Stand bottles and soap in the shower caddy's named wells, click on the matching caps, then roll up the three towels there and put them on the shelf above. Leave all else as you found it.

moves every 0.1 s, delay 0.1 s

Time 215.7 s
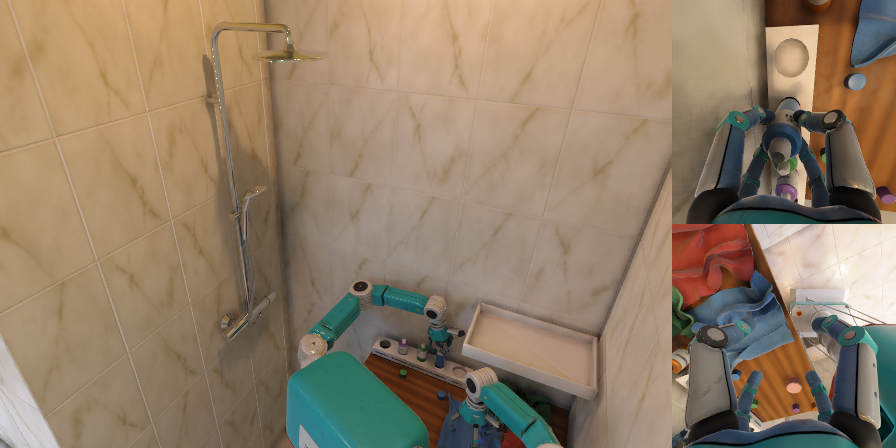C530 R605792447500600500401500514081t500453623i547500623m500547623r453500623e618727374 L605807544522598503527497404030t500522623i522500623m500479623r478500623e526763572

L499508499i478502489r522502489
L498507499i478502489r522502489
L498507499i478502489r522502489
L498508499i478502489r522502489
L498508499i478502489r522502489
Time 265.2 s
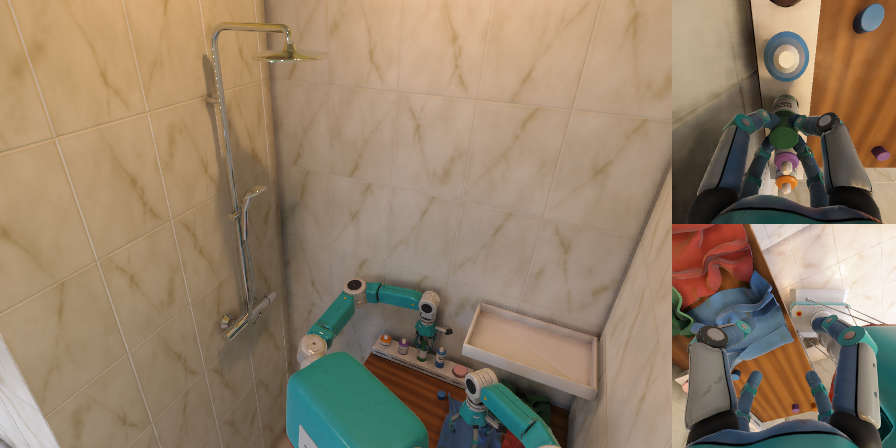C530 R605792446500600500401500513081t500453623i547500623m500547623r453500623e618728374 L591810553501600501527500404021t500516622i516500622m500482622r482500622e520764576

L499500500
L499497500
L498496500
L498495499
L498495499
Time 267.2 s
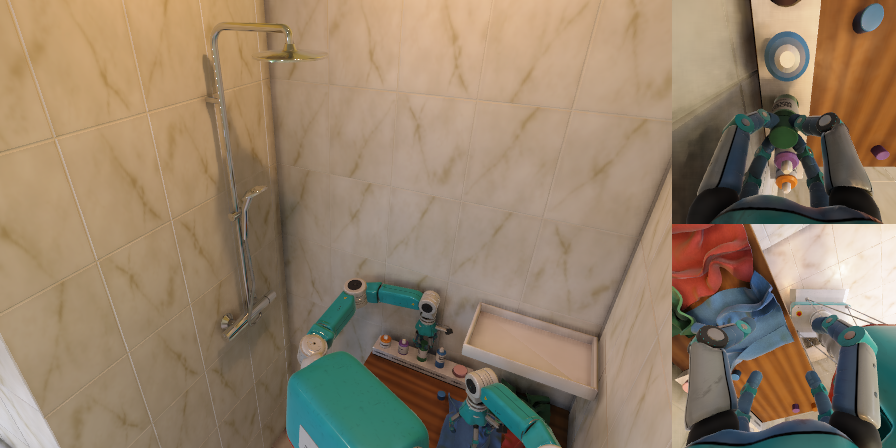C530 R605792446500600500401500514081t500453623i547500623m500547623r453500623e618728374 L591810554500600500527500404021t500516622i517500623m500482622r482500622e520763576

Lt500501500i501500500m500499500r499500500
Lt500502500i502500500m500498500r498500500
Lt500503499i503500499m500497499r497500499
Lt500508500i509500500m500493500r493500500
Lt500509500i509500500m500492500r491500500
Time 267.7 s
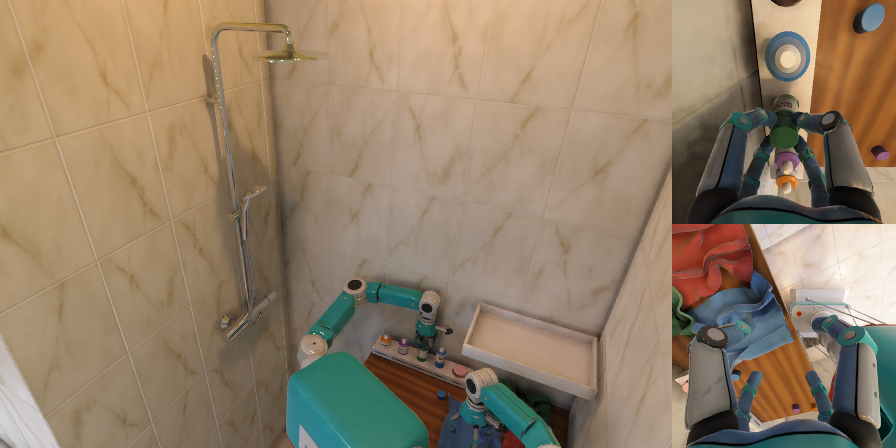C530 R605792446500600500401500513081t500453623i547500623m500547623r453500623e618728374 L591810554501600501527500404031t500522622i522500623m500477622r477500622e520763576

Lt500507501r493500501
Lm500497500r497500500
hold
hold
Lr500500501
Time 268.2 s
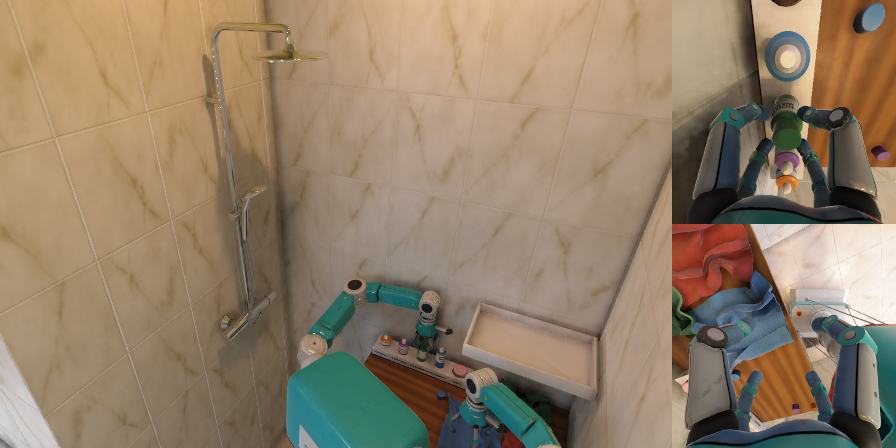C530 R605792446500600500401500513081t500453623i547500623m500547623r453500623e618728374 L591810554501600501527500404043t500529623i528500623m500472623r471500622e520763576

hold
hold
L498494499
L498489499
L497483496
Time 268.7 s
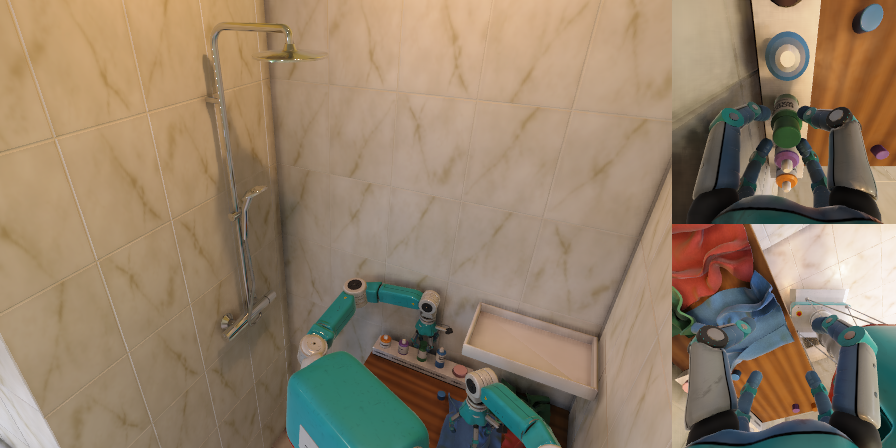C530 R605792446500600500401500514081t500453623i547500623m500547623r453500623e618728374 L591808554501600501527500404043t500529623i528500623m500472623r471500623e520762576

L496480492
L495485484
L494493478
L493498475
L493499475
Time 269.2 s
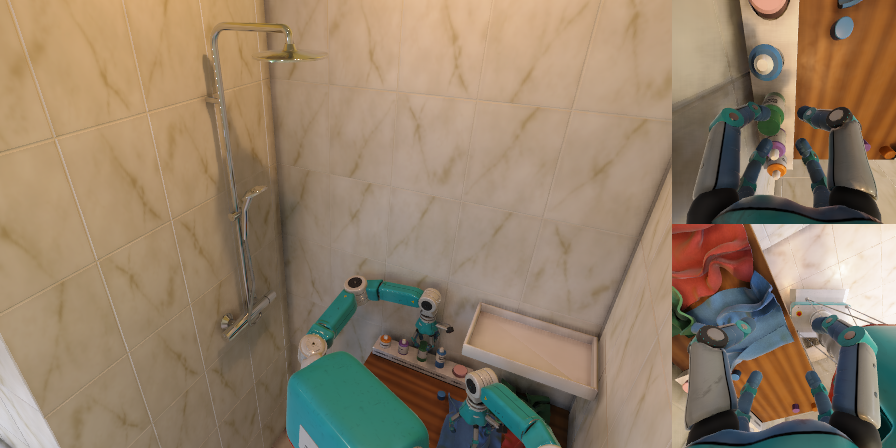C530 R605792446500600500401500514081t500453623i547500623m500547623r453500623e618728374 L589803545501600501527501404043t500529623i528500623m500472623r471500623e521759574

L494499479
L496499486
L497499493
hold
hold
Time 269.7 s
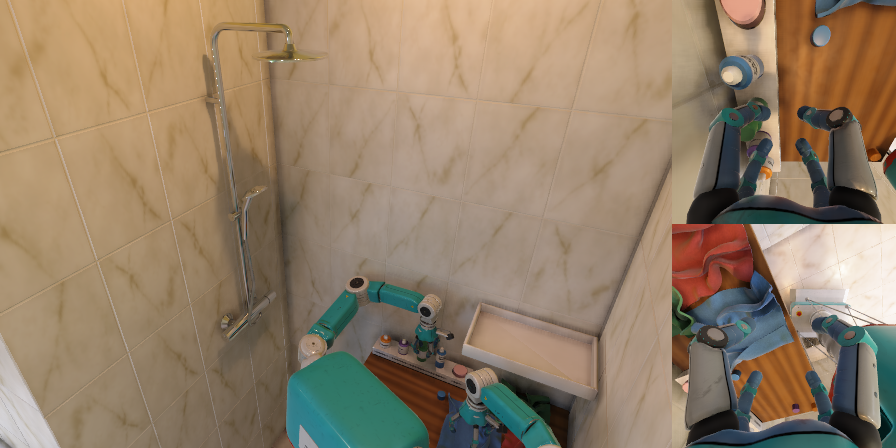C530 R605792446500600500401500514081t500453623i547500623m500547623r453500623e618728374 L588803539501600501527500404043t500529623i528500623m500472623r471500623e523759573

hold
L501501494
L504504488
L508507481
L511509477
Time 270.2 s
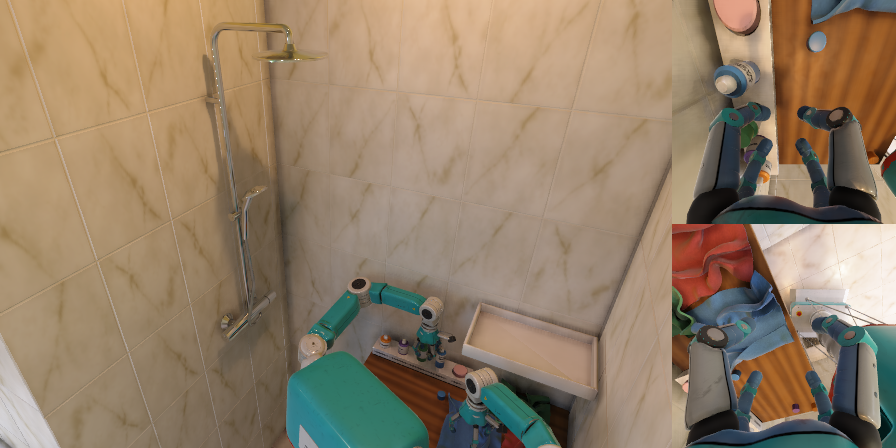C530 R605792446500600500401500514081t500453623i547500623m500547623r453500623e618728374 L590805535501600501527500404043t500529623i528500623m500472623r471500623e526760571

L512510474
L512510473
L512510473
L512511474
L511514476
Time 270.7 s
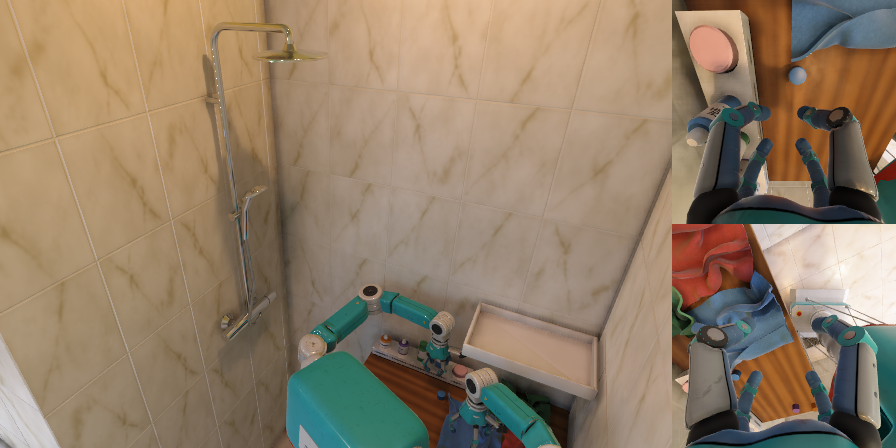C530 R605792446500600500401500514081t500453623i547500623m500547623r453500623e618728374 L598811521500600501527501404043t500529623i528500623m500472623r471500623e536762561

L510518479
L507523484
L505525489
L503521493
L501515496
